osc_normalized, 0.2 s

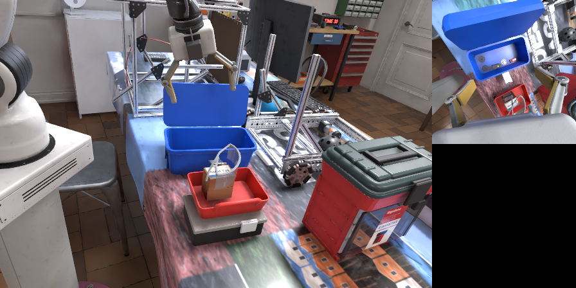R 302 -343 247, 28 -17 -94, 43 -86 28, 144. Camera -377 -578 534, 83 22 -51, 33 -94 12

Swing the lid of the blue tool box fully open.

done
